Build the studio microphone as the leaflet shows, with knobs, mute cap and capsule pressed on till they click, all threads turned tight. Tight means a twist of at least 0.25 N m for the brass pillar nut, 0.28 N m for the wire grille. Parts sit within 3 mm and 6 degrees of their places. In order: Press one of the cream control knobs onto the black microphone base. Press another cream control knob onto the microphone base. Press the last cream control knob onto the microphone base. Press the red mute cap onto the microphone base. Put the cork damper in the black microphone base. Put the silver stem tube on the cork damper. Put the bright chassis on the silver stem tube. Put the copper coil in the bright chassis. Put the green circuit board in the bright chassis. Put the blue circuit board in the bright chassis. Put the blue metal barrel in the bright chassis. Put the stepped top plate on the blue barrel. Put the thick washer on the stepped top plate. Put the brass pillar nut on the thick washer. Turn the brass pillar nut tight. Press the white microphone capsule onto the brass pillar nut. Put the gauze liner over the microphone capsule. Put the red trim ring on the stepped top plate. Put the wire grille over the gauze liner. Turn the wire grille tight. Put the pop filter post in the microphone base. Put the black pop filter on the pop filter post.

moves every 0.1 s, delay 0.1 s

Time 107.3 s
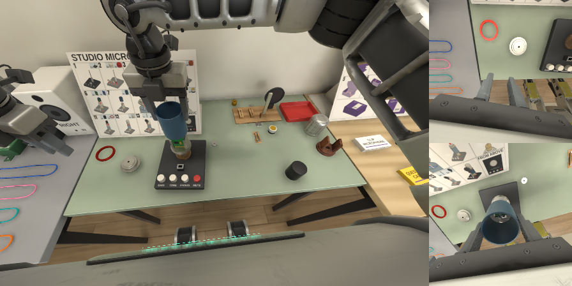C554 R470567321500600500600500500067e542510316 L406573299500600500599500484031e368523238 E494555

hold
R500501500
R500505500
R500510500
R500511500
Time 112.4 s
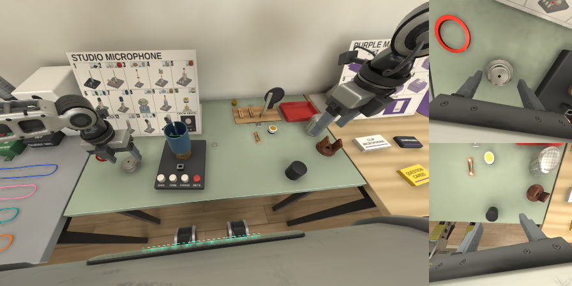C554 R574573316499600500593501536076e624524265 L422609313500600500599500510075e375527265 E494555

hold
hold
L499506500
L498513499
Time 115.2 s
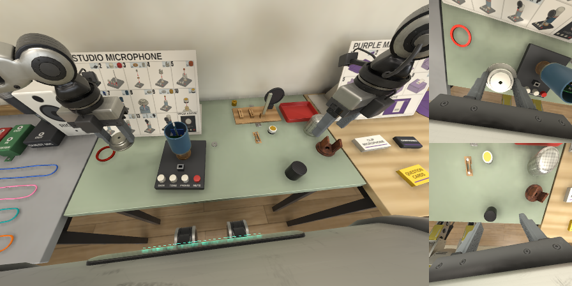C554 R575574316500600500593500536076e624525264 L431582314500600500600500508051e377516267 E494555

L538458507499503500500
L549473509499503500500
L556487510500503500500e538483537
L558499510500504500500e542488536
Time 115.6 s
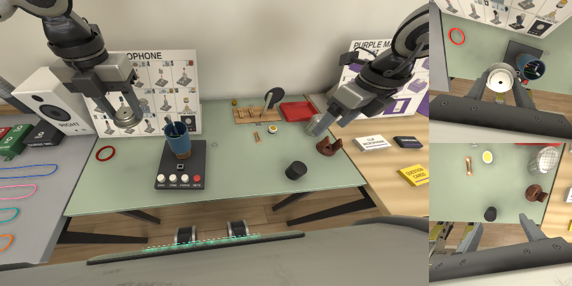C554 R575573316500600500593500536076e624524264 L448560317500600500600500504051e388506279 E494555

L552506509501503500500e540495531
L533514506501502499500e525503520
L513519503e509508509
L501515501500500499500e501507503
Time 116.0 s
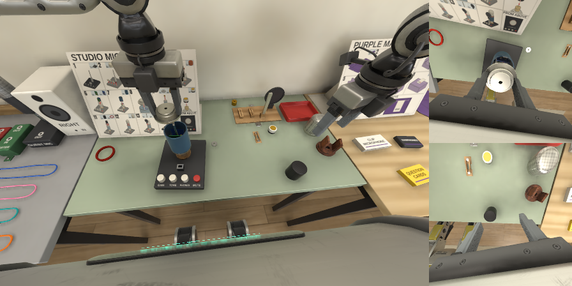C554 R575573316500600500593500536076e624524264 L469562321499600500600501500051e403504292 E494555

hold
hold
hold
L500501500
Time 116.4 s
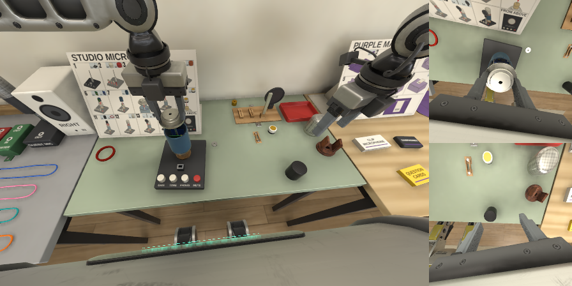C554 R575573316500600500593500536076e624524264 L470566321500600500600500500051e404505292 E494555

L500503501
L500505500
L500506500
hold
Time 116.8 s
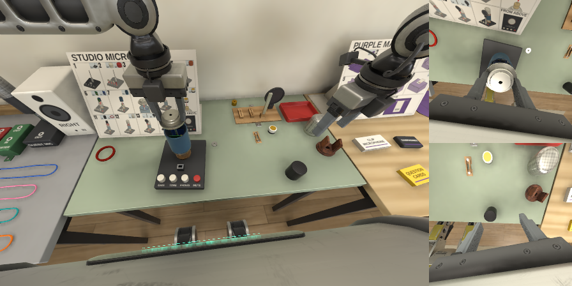C554 R575573316500600500593500536076e624524264 L470568321500600500600500500051e404506293 E494555

L500501500
hold
hold
L500510500
L500520500
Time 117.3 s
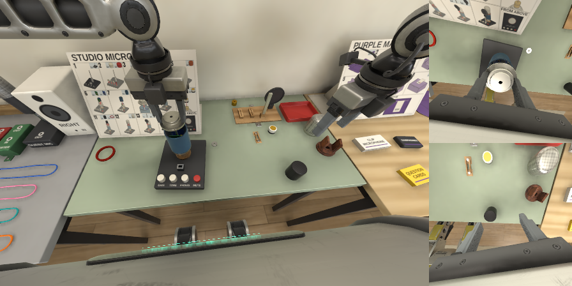C554 R575573316500600500593500536076e624524264 L470569321500600500600500500051e404507293 E494555

L500520500
L500514500
L500508499
hold
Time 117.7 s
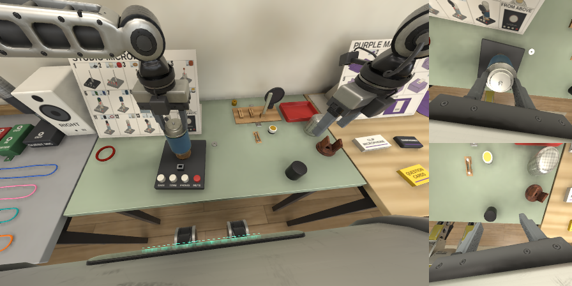C554 R575573316500600500593500536076e624524264 L470577321500600500600500500051e404510294 E494555

hold
hold
L500501500500500500510
hold
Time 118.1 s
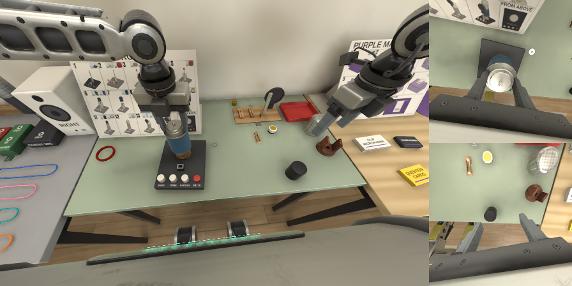C554 R575573316500600500593500536076e624524264 L470577321500600500600500499053e404511294 E494555

hold
hold
L500495501
L501484501500499500500
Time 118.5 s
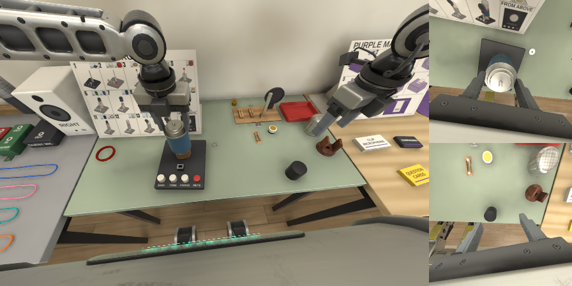C554 R575573316500600500593500536076e624524264 L470577321500600500600500499061e404511294 E494555

L506473503500493500500
L515467507500485500500e516480503
L521472510500477500500e522480506
L521484510500473500500e522487507
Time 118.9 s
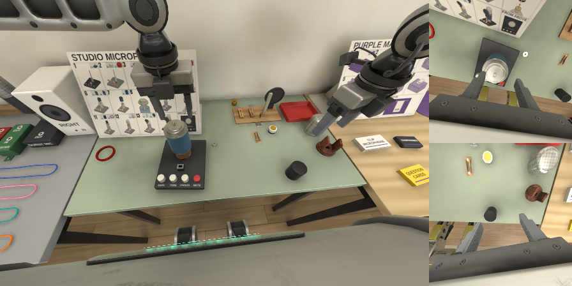C554 R575573316500600500593500536076e624524264 L474565323500600500599500515061e407505294 E494555

L520495511500471500500
L521501511500470500500
L522508511500470500485
L522517511500470500500
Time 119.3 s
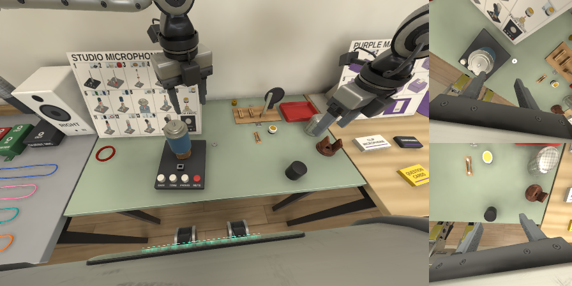C554 R575573316500600500593500536076e624524264 L483563328500600500583501556061e417502298 E494555

L520530511500472499500e523509510
L517545509501475499500
L515554507501477500500
L513557506500479500500
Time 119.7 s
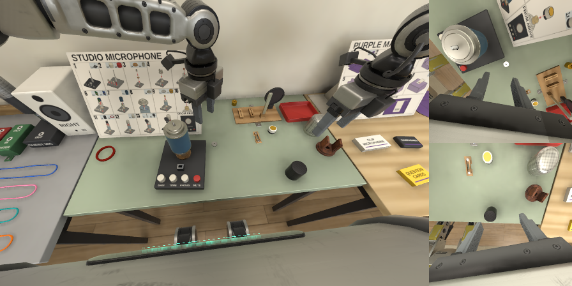C554 R575573316500600500593500536076e624524264 L492579332500600500553500585046e427506302 E494555

L511557506500480500500
L510556505501480500500e518530506
L509549504501483499500e517525504
L507536503501488499500
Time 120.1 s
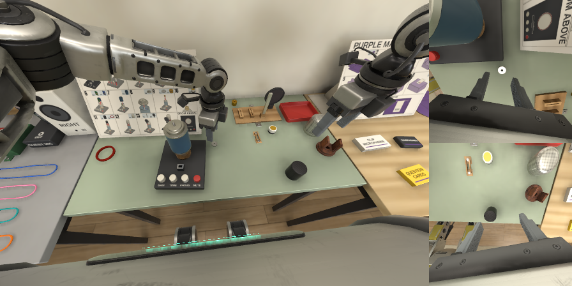C554 R575573316500600500593500536076e624524264 L497603334499600500525501597046e435520306 E494555

L504522502501493500500
L502509501500497500500
hold
hold
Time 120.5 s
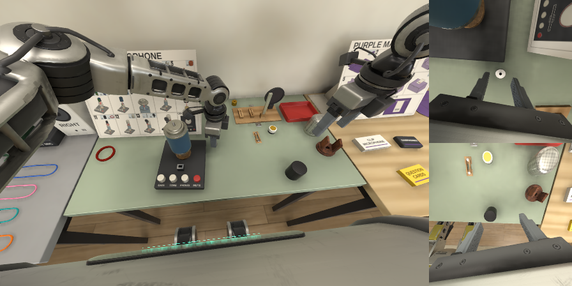C554 R575573316500600500593500536076e624524264 L498612335500600500516500599046e439526307 E494555

hold
L499507500
L499514500
L499516500
L499513500
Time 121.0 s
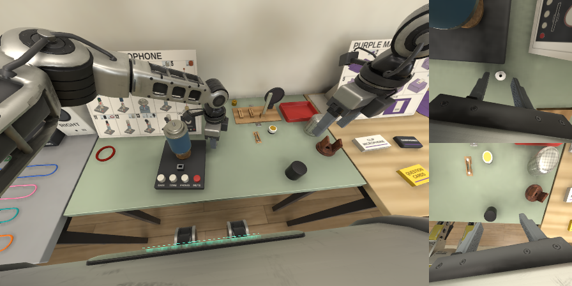C554 R575573316500600500593500536076e624524264 L498614335500600500516500599046e440528307 E494555

L500507500
hold
hold
L500500500500500500460
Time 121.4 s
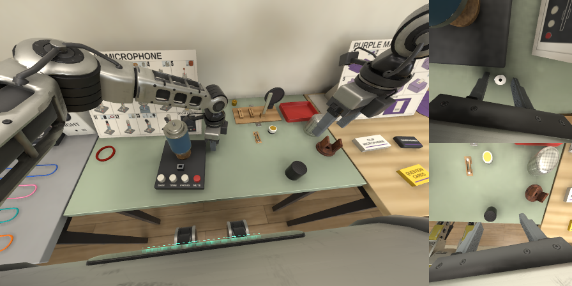C554 R575573316500600500593500536076e624524264 L498618335500600500516500599046e440530307 E494555

L500500500500500500460
L500500500500500500463
hold
hold
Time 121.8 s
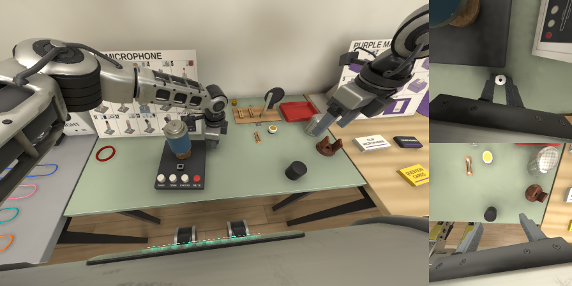C554 R575573316500600500593500536076e624524264 L498618335500600500516500599021e440530307 E494555

hold
L498487499500502500500
L496472498500504500500
L494457497500507500500e487471499
L491448495500510500500e484465497
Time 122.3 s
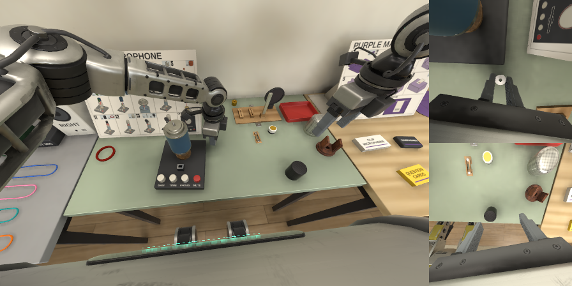C554 R575573316500600500593500536076e624524264 L497610335500600500520500598021e438527307 E494555

L490443495500512500500e481465494
L489442495500512500500e481467492
L490442495499512500500e483470491
L488442494499513501500e484471489
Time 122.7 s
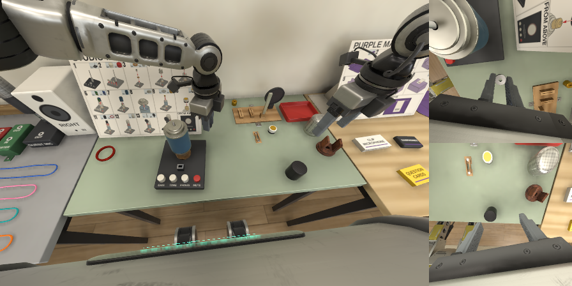C554 R575573316500600500593500536076e624524264 L492585333500600501537499593021e430511304 E494555

L482448491500516501500
L476457488500520500500
L470473485499525500500
L466488483499528501500
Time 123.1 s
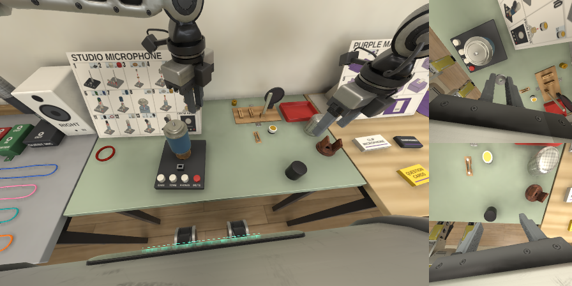C554 R575573316500600500593500536076e624524264 L484564328501600501561499579021e420501299 E494555

L467499484500527501500
L472506486500523500500
L483514491499514500500e484506493
L493519496499506501500
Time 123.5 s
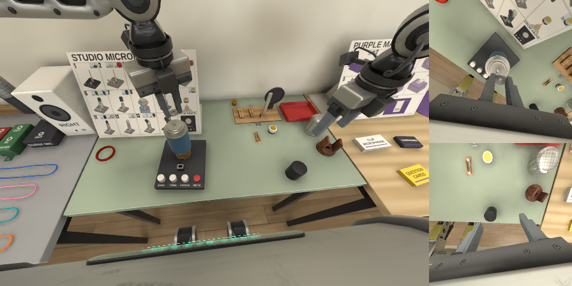C554 R575573316500600500593500536076e625524264 L471564322501600500585499552021e406502293 E494555

L499514499
L500505500
hold
hold
L500501500
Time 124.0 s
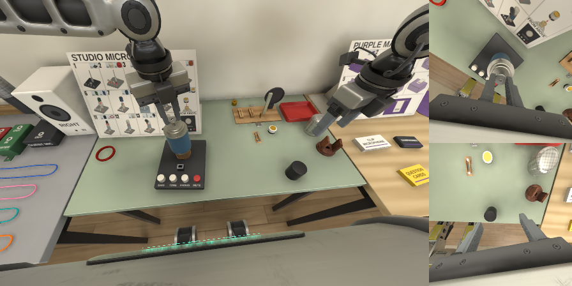C554 R575573316500600500593500536076e624524264 L470569321499600500587501549021e404504292 E494555

L500503500501500499500
L500506500
L500507500
hold
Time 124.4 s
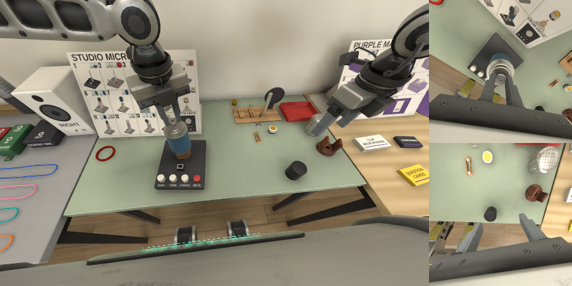C554 R575573316500600500593500536076e624524264 L470571321500600501587499549021e404505292 E494555

hold
hold
L500505500
L500509500
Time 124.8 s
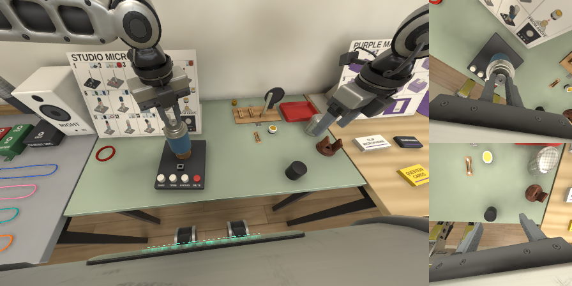C554 R575573316500600500593500536076e624524264 L470571321500600501587499550021e404505293 E494555

L500507500
hold
L501501500
hold
hold
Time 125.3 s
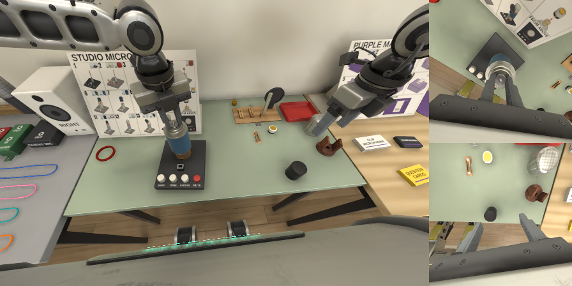C554 R575573316500600500593500536076e624524264 L470574321500600501587499550021e404506293 E494555

L500501500500500500511
hold
hold
hold
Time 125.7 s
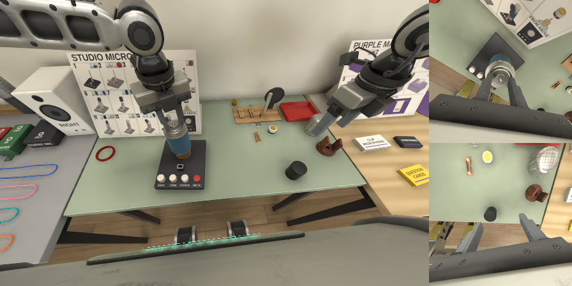C554 R575573316500600500593500536076e624524264 L470574321500600501587500550032e404506293 E494555

R498500502 L500499500
R491504509502500501500 L500488500
R481509517504500502500 L496477499500502500500
R470514526506500502500e489494528 L479477493500507500500
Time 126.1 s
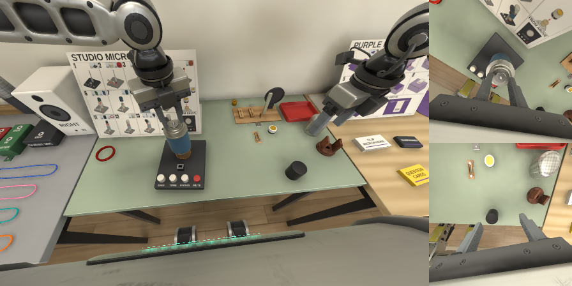C554 R572574319499600502593500536076e624524266 L470570321500600501587500549032e404506293 E494555

R462517534507500502500e484496538 L460484486500513500500
R458518538508500503500e479500541 L447492482500516500500
R457520538508500504472e477502539 L444498481499517500500
R458520539509500504500 L444501481499517500500
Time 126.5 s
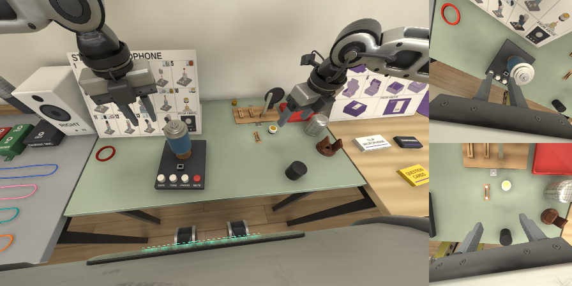C554 R556582334495599512593500536075e617523281 L452564315501600501595499531032e391505282 E494555

R459519541509500503500 L443502480500517501500
R463520544509500503500 L443505480500517501500
R468520547509500504500 L444509481499517501500
R474520550509500504500 L446514481499516501500
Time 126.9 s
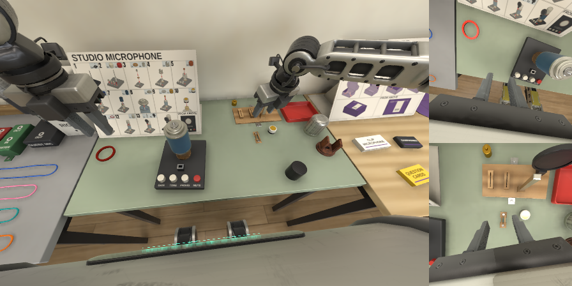C554 R539591352491597524593500536048e605526297 L427566306501600501600499506032e375513261 E494555

R478519553509500504500 L450517482500514501500
R480519555509500503500 L460516486500511501500
R481519555509500503500e467513518 L473512491499508501500
R483519554509500503500e465513516 L486506496
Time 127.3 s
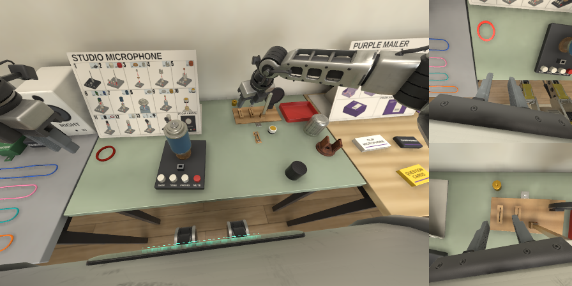C554 R529599375486592536593500536048e591532308 L408572300500600500599500487032e368522240 E494555

R484517551509500503500 L495502498500501500500
R487513540507500503500
R492509527505501502500 L500500500
R497504515
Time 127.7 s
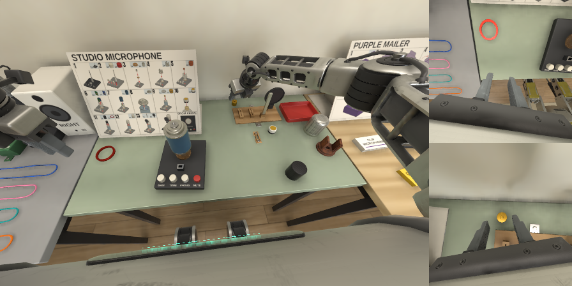C554 R523606393483588544593500536048e576538314 L406573299500600500599500484032e368523237 E494555

hold
R500500501501500500500
hold
hold
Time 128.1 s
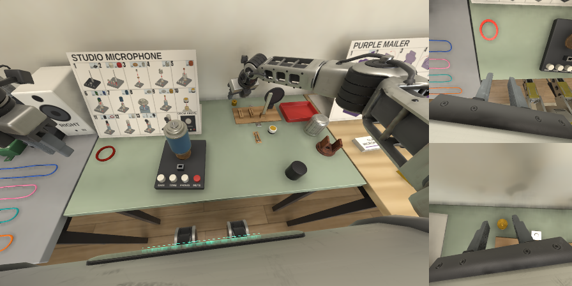C554 R522607397482587547594500535048e572540314 L406573299500600500599500484032e368523237 E494555

R500510500
R500518500
R500521500500499500500
R501518500
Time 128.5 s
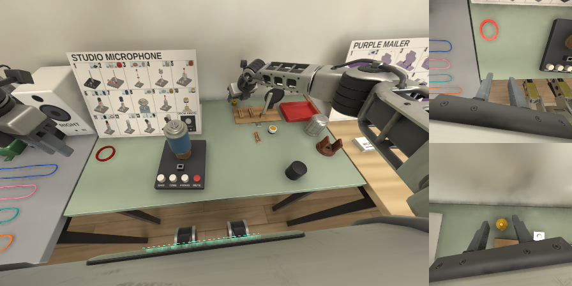C554 R522612397482587547593500536048e571542314 L406573299500600500599500485032e368523237 E494555

R500511500
hold
hold
R500500500500500500460
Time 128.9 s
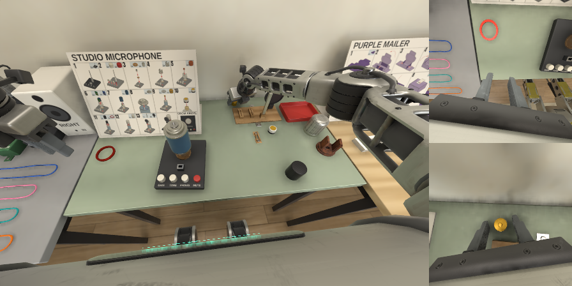C554 R522616397482587547593500536048e570545314 L406573299500600500599500485032e368523237 E494555

R501500500500500500460
R500500500500500500464
hold
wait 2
R497487496
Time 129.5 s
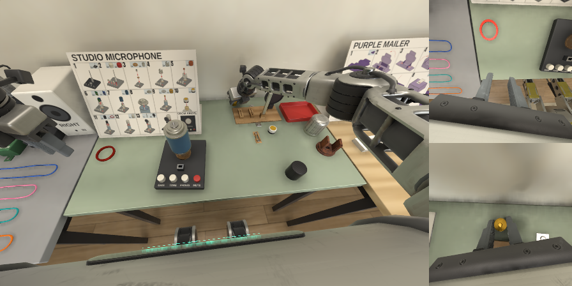C554 R522616397482587547593500536024e570545314 L406573299500600500599500485032e368523237 E494555

R494472492500498500500
R490458486500496500500
R486450480499494500500
R483445477500494500500
